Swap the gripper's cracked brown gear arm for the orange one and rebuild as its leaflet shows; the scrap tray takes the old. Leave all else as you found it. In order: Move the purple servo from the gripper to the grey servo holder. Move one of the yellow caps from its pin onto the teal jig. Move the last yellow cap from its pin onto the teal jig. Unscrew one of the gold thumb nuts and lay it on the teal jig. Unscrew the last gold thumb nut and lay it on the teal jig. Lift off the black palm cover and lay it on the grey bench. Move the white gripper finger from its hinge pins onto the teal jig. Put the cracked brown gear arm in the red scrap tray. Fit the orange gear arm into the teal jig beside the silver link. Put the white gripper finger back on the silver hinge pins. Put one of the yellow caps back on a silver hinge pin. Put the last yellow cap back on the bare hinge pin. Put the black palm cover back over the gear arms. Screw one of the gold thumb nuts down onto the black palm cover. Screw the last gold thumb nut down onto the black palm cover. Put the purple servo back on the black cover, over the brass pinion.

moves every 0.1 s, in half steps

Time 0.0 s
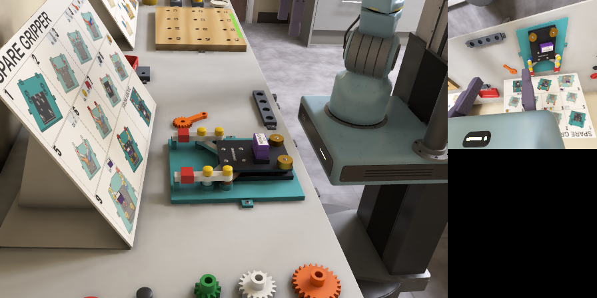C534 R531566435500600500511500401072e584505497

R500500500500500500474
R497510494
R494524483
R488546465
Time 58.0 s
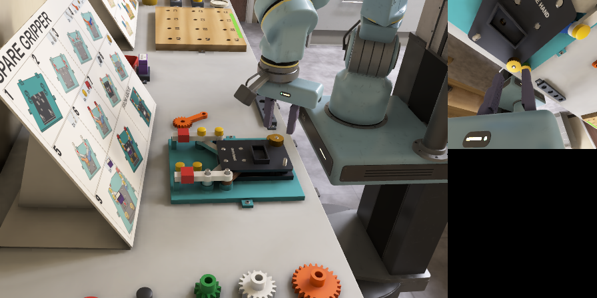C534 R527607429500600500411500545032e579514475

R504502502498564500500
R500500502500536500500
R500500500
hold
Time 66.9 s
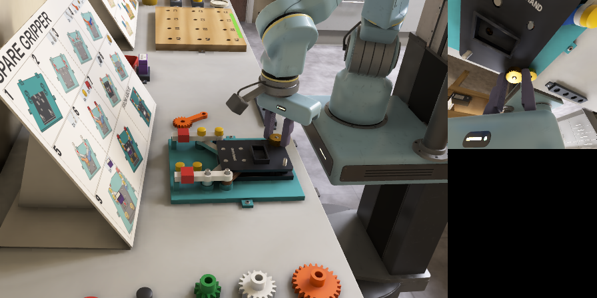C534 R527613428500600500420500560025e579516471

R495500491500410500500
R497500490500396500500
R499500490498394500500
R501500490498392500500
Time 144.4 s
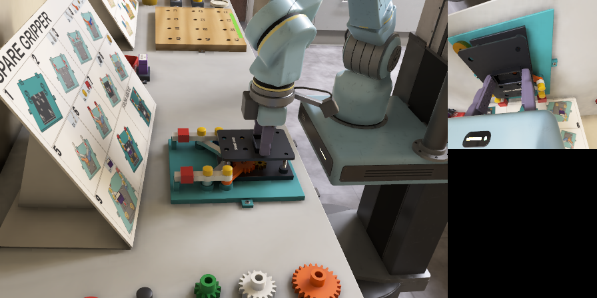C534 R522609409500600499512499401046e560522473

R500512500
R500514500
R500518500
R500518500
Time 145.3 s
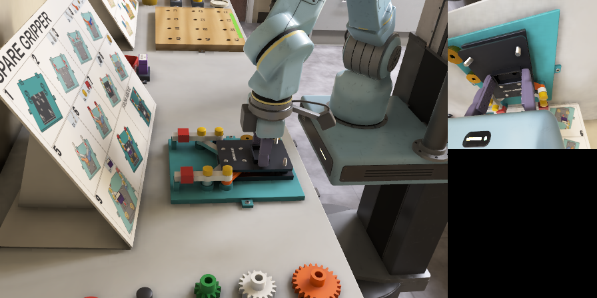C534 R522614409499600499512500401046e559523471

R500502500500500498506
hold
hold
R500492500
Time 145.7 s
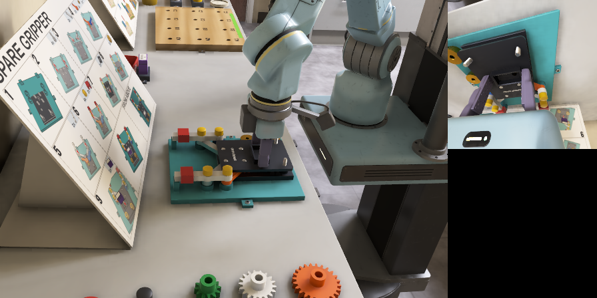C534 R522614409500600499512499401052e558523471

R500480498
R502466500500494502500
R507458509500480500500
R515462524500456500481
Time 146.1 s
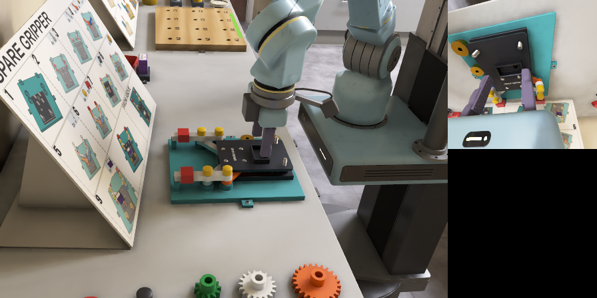C534 R523608410500600499519500402052e560521474

R521478544500424500500
R529492557500400500500
R529498563500394500500
R528500565500392500500
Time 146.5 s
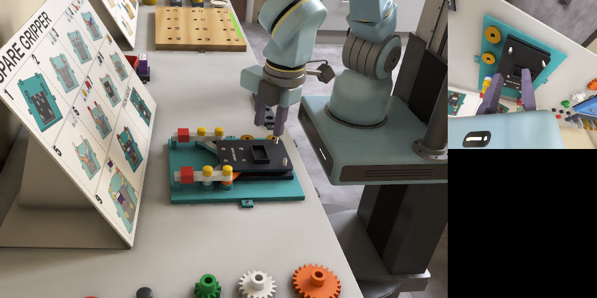C534 R528605419500600499569500428033e562515485

R524500566500396500500
R521506562500402500500
R518518550500420500500
R512532535500446500500
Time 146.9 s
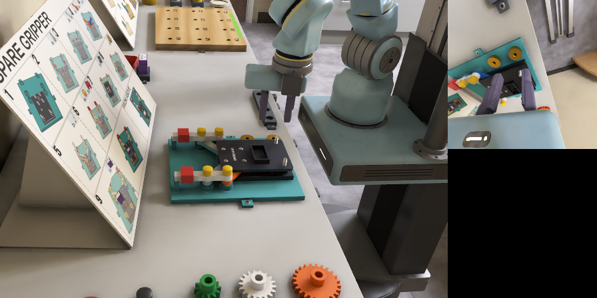C534 R533607434500600500600500499033e564511495

R504540518500472500500
R501536506
hold
R500504500
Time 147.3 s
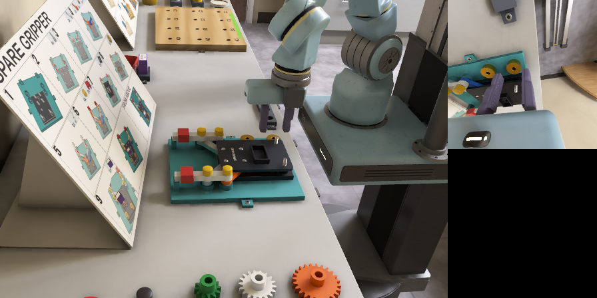C534 R534613436500600500599500512033e562512494

hold
hold
R500512498
R500524498
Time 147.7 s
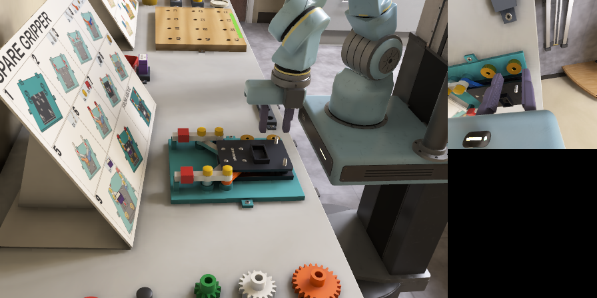C534 R534614436500600499599500512033e561512494

R500530498
R500526500500498502484
R496516500
R494506499500500500500
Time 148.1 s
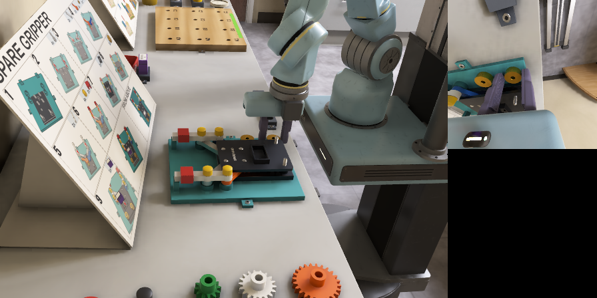C534 R533620436499600500599501512027e559514491

hold
hold
hold
R500484500
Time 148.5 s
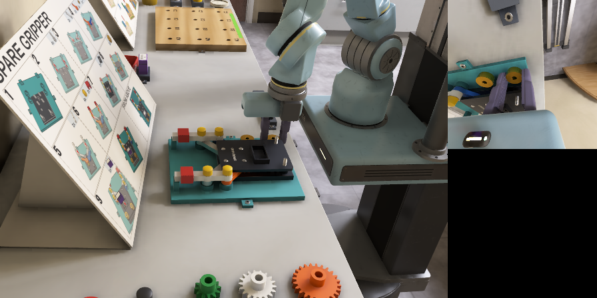C534 R533620436500600500599501512025e558514491

R500466500500500500490
R500446500
R502436498500496500500
R501446490500474500500
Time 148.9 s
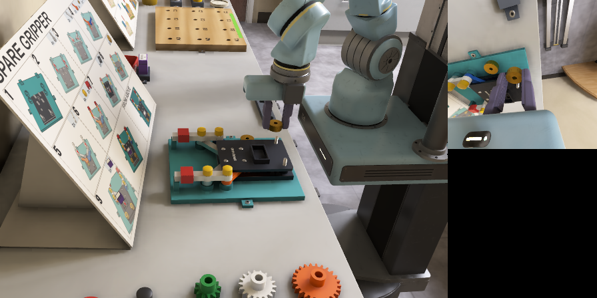C534 R533609435499600500599501513025e563511495

R500466480502450500500
R498484468502428500500
R499494460500412500500
R499500456498402500500
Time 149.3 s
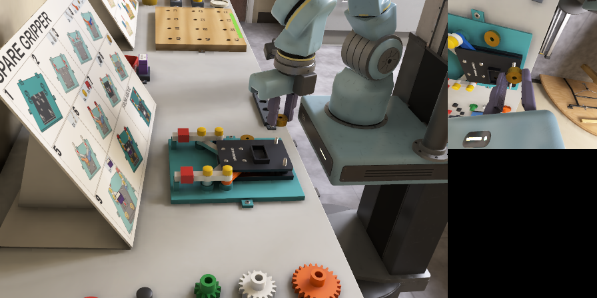C534 R533604429499600500580501560025e560512494

R497502456500402498500
R495500454500402500500
R495500452500404500500
R495504454500406500500
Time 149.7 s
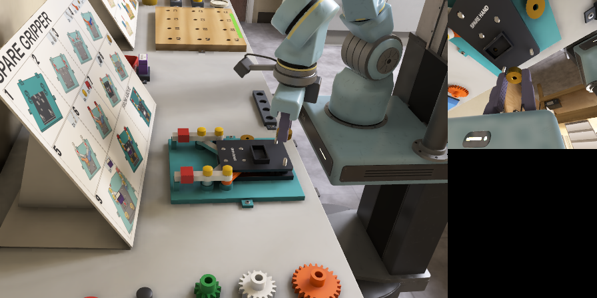C534 R532604419499600500520500598025e551518490

R495510456500414498500
R497516470498440498500
R498522484498470500500
R499514494500488500500
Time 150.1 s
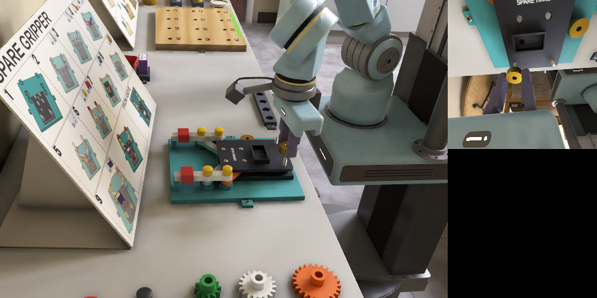C534 R531608413500600499475501597025e545523486

hold
hold
R500504502498502502500
R500510502
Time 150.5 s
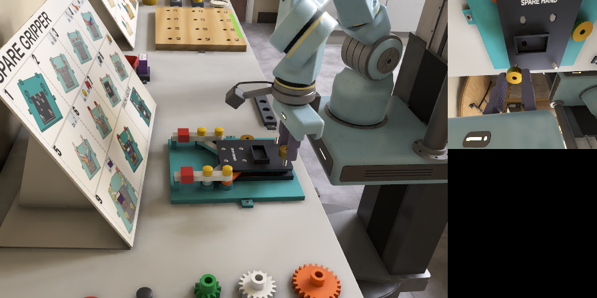C534 R531609412499600499473500596025e544524486

R500512502
R500514500
R500514500
R500514500500504500500
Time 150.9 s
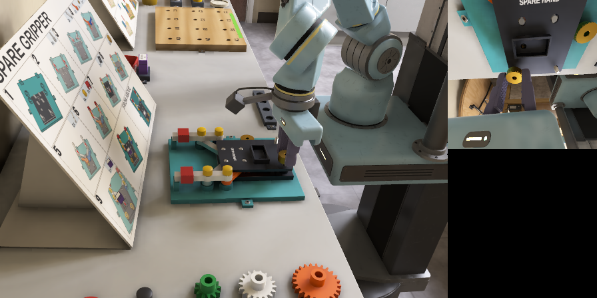C534 R531612413499600499474500596025e544524485

R502510502500526500500
R506504501500552500500
R508502501500580500500
R510502501500598500500
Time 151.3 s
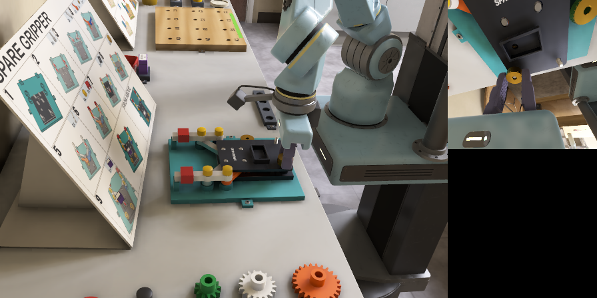C534 R532613413499600499510501600025e547523483

R510502497500606500500
R509502495500608500500
R507502493500606500500
R507502493500606500500
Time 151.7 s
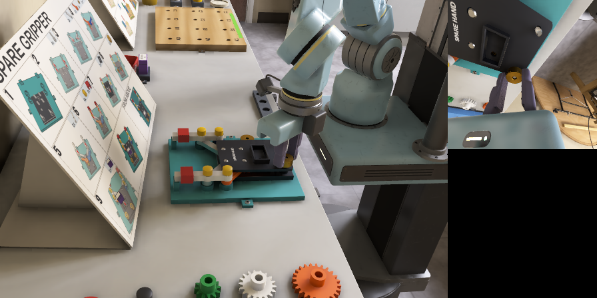C534 R534613411499600500578501563025e553521480

R505502491500608500500
R503502492500606498500
R501504490500608500500
R499504490500606500500
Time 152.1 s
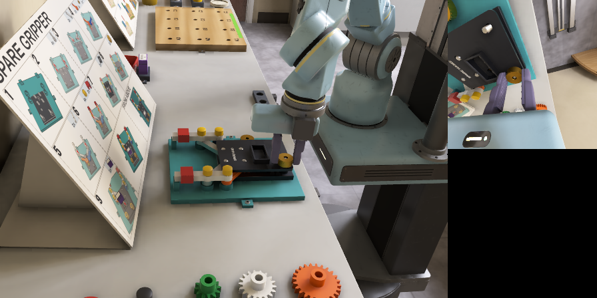C534 R535613409499600500599501487025e559521475

R497504492500606498500
R495504493500608498500
R493504495500608498500
R491504495500608498500
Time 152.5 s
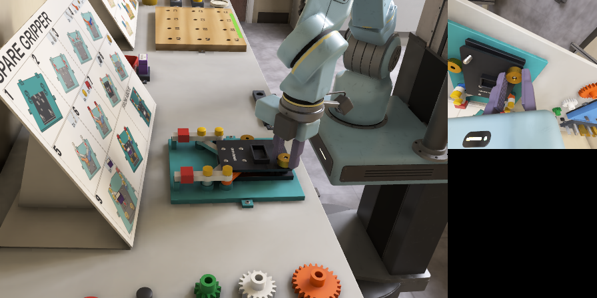C534 R534613407499600500560500420024e563521471

R492504497500608498500
R490504499500608498500
R490504503500608498500
R491504505500606498500
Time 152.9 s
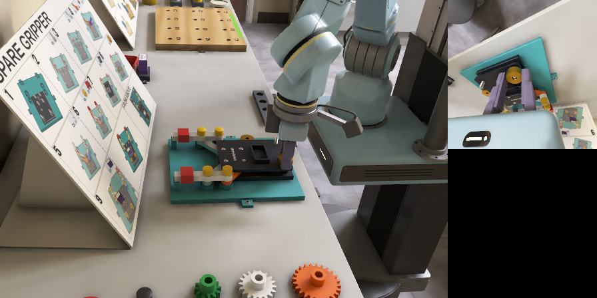C534 R531613406500600500483500401024e568521468

R491504507500606498500
R493504509500606498500
R493502511500608500500
R495502513500608500500
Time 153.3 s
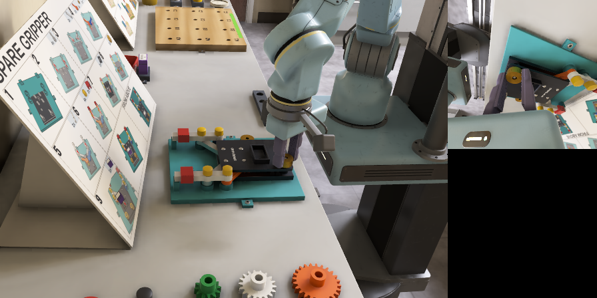C534 R529613408500600499418499443024e572522465

R497502512500608498500
R500502514500608498500
R504502514500606500500
R503502512502602500500
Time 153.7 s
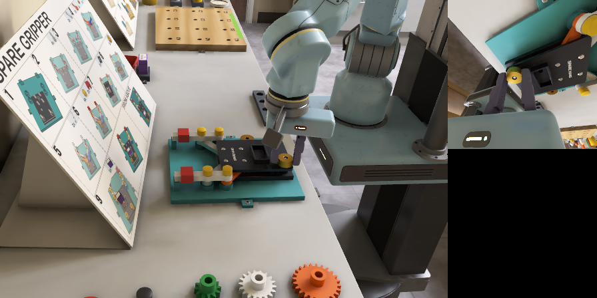C534 R529613410499600499402500520024e578522462

R505502509502588498500
R505502507500568500500
R505502506500538500500
hold
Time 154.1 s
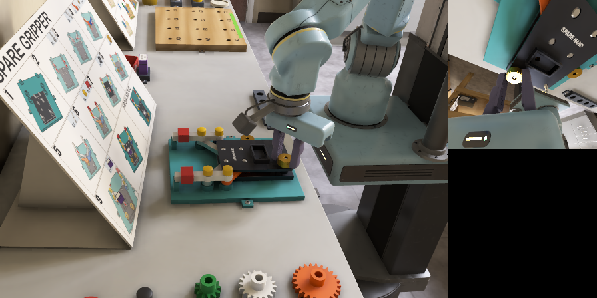C534 R529613412499600499424500565025e583522460

hold
R502502502500498498510
R502502502500498498506
hold
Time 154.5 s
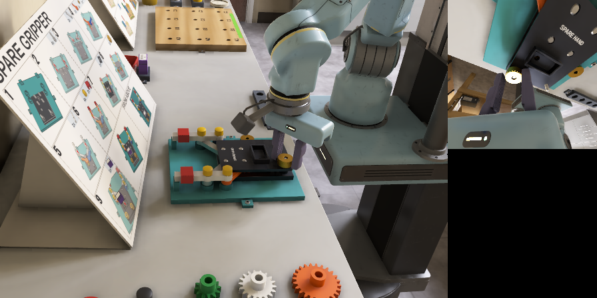C534 R529613412500600499425501566031e583522460

hold
R500498498500498500500
R498490498500486500500
R496482498500468500500
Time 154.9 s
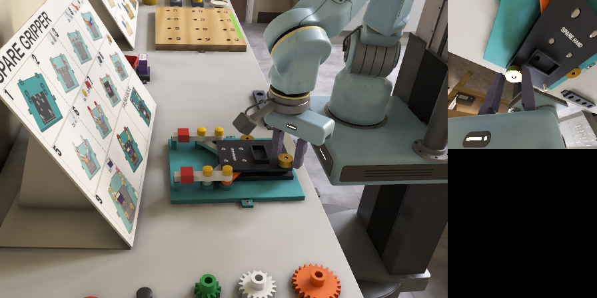C534 R529612412500600499420500559031e582522461

R493484495500444500500
R493494493500422500500
R497498488500406500500
R499498488500400500500
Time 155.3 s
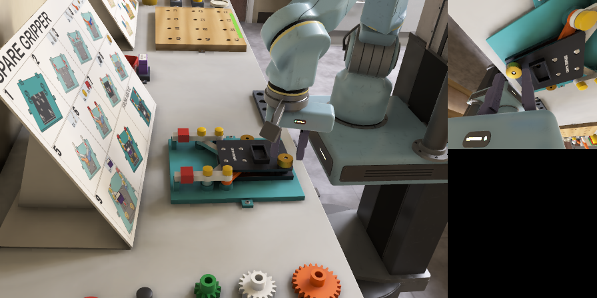C534 R528610410500600499400500503031e578521463

R502500486500396500500
R505500487500394500500
R507500487500394500500
R507500489500396500500
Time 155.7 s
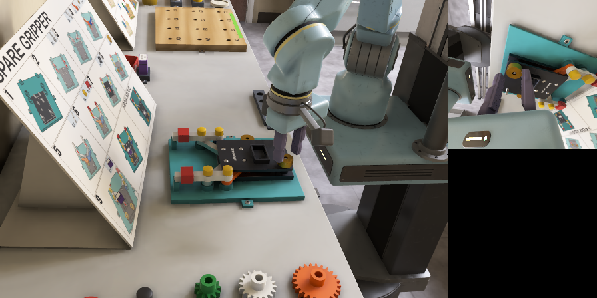C534 R529610407500600500427500431031e572521466

R511500493500396500500
R513500494500396500500
R514500496500396500500
R512500499500394500500
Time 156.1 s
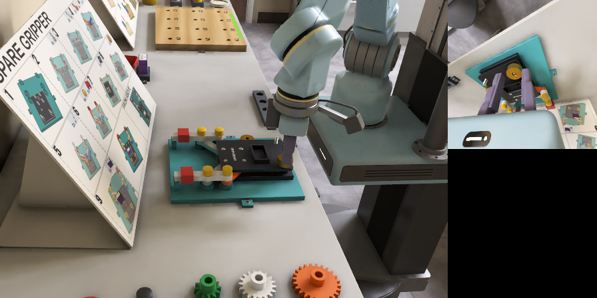C534 R532610406500600500497500400031e568521468

R512500503500396500500
R513500505500394500500
R513500507500394500500
R511500509500396500500
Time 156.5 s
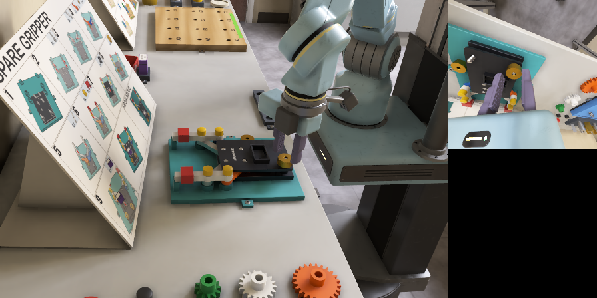C534 R535610407500600500570500428031e564520472

R507500511500398500500
R506500513500396500500
R504500514500396500500
R502500514500396500500
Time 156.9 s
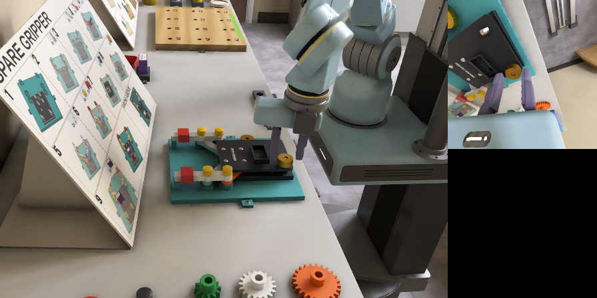C534 R536610410499600501600501498031e560520476

R497500512500396500500
R495500513500394500500
R491500511500394500500
R489500511500396500500
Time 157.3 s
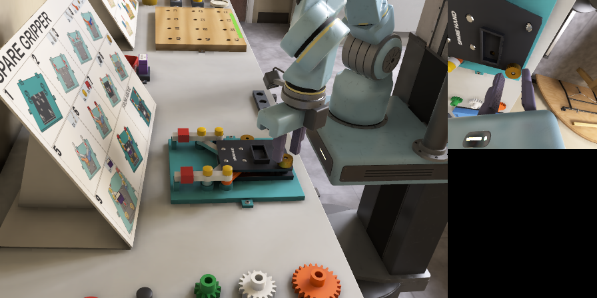C534 R534610412499600500571501570031e555520481

R489502509500396498500
R489500505500396498500
R486500504500398500500
R488504501500408500500
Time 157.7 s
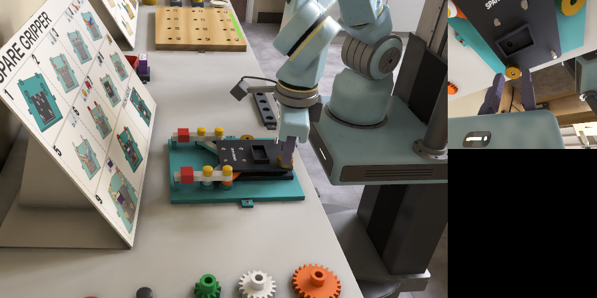C534 R532610414499600500503500600031e549522484

R492512499500432500500
R494516499500454500486
R498512496500476500500
R500504496
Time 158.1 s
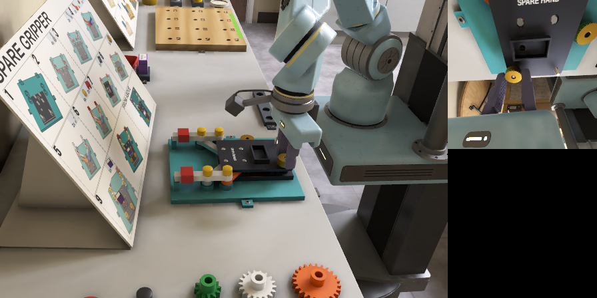C534 R531612413499600499473500596026e545524484

hold
R500502502500506500500
R502502502500528500500
R506502503500554500500
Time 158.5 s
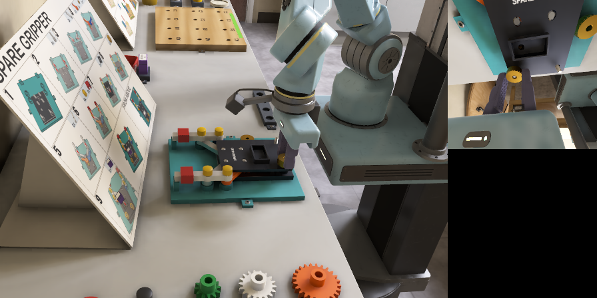C534 R531613413499600499487500599025e545524484

R508502501500580500500
R510502501500598498500
R510502499500606500500
R510502497500608500500
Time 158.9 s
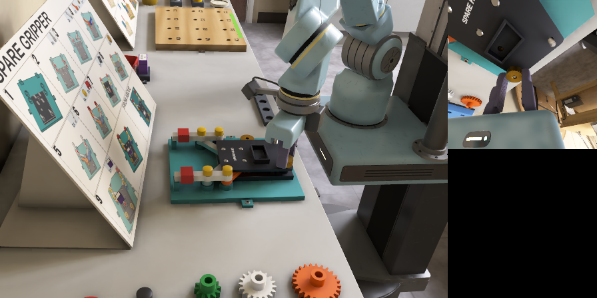C534 R533613412499600499546501589025e551522481

R507502495500610500500
R507502493502610500500
R505502493502608500500
R503502492500608500500
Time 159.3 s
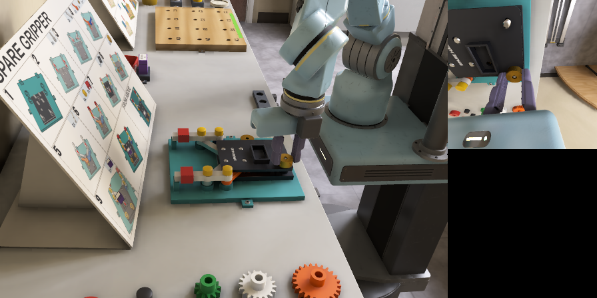C534 R535613410499600500598501518025e557520477

R501502492502610500500
R499502492502608500500
R497502492500610500500
R495502494500610498500
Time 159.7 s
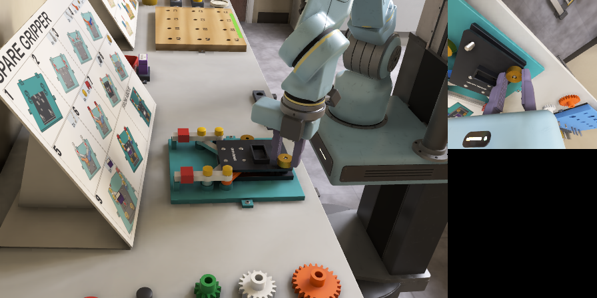C534 R534613408499600500582500442025e562520473

R493502495502610498500
R492502497502610498500
R492502499500608500500
R492502501500610500500
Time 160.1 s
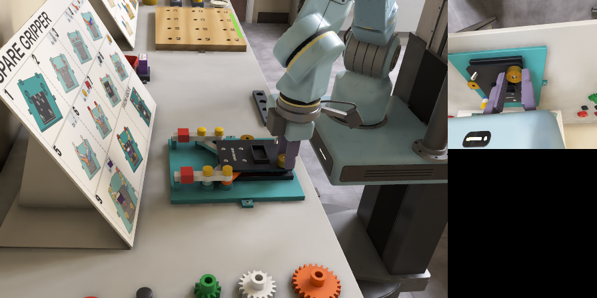C534 R532613406499600500515500401025e566521469

R490502503500610498500
R491502505500610498500
R493502507500610498500
R493502509500610498500
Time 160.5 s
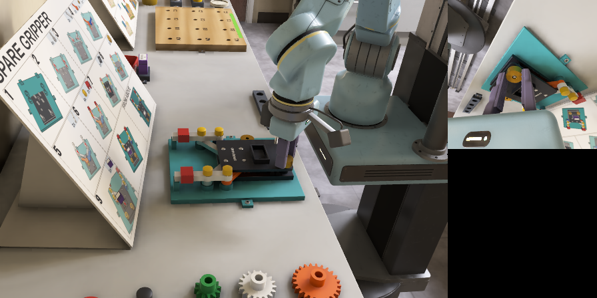C534 R530613407500600499438499421025e570522466

R495502511500610498500
R497502510500608500500
R499502512502608500500
R501502512500606498500
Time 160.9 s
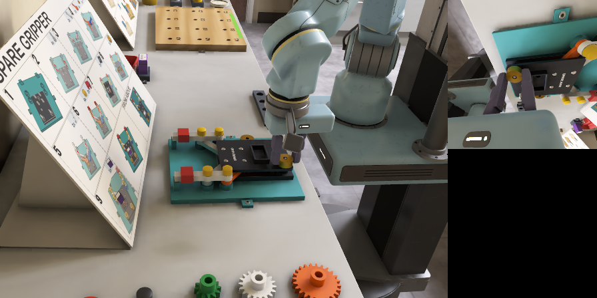C534 R529613409500600499402500479025e576522463

R503502512500608500500
R505502511502608500500
R505502509500590498500
R505502507500568500500
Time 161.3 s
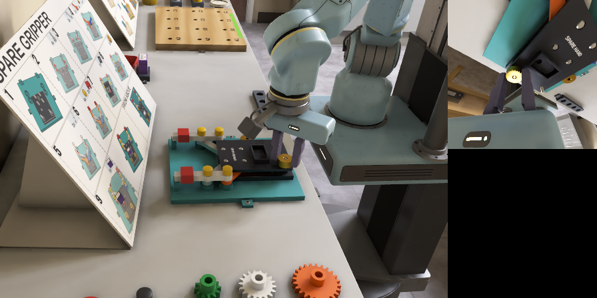C534 R529613411499600499417500556025e582522461

R504502504500538500500
hold
hold
R502502500500502500510
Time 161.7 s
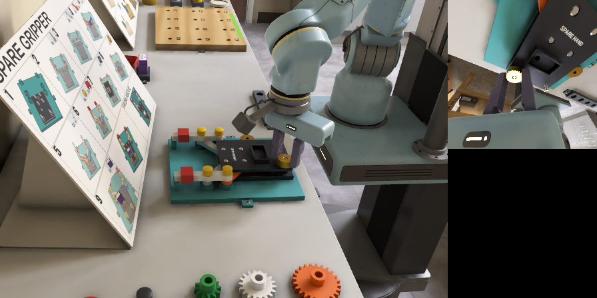C534 R529613412499600499424500565025e583523460

R502502500500502500506
hold
hold
R502500500500496498500
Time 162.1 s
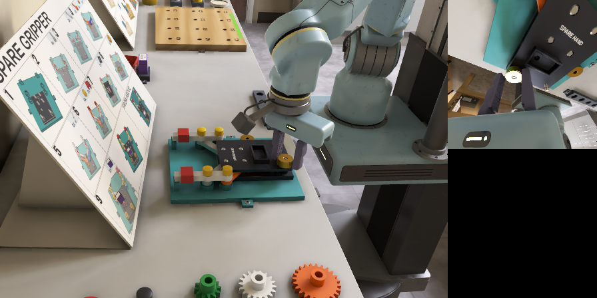C534 R529613412499600499424500565031e584523460

R498492500500484498500
R496484498500468500500
R493486495500442500500
R495494491500418500500
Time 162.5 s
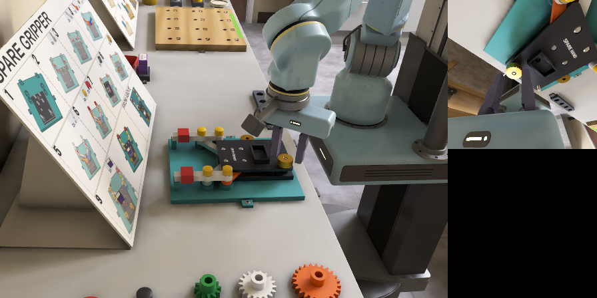C534 R528611411500600499407500537031e581522462

R497498488500404500500
R501498488500398500500
R501500488500398500500
R505502487500396500500
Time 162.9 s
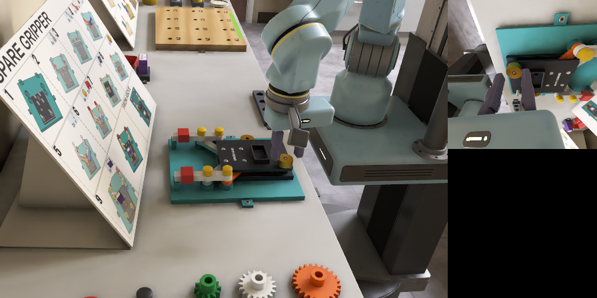C534 R529610408500600499408500462031e575521464

R507500487500396500500
R509500489500396500500
R511500493500396500500
R513500494500396500500
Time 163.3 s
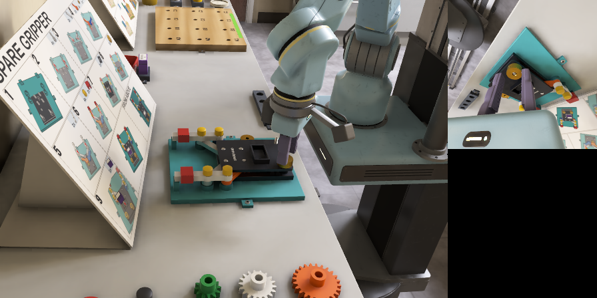C534 R531611406500600500462500408031e570521467

R514500496500396500500
R512500501500398500500
R512500503500398500500
R513500505500396500500
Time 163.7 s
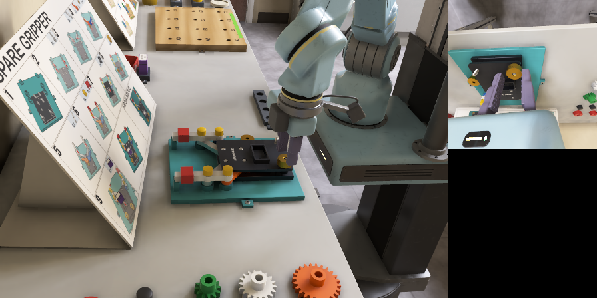C534 R533610406500600500538500407031e566521470

R511500507500396500500
R509500509500396500500
R507500511500396500500
R506500513500396500500
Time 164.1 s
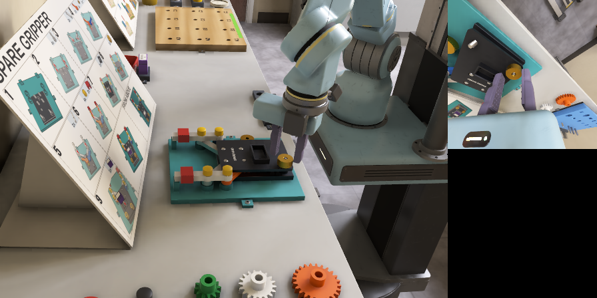C534 R535610408500600500592500462031e562520474

R504500514500396500500
R499500512500396500500
R497500512500396500500
R495500513500398500500
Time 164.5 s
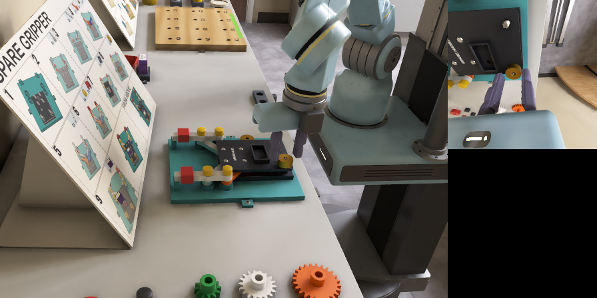C534 R535610411499600500592500538031e558520478

R493500513500396500500
R491500511500396500500
R489500507500396500500
R489500505500396500500
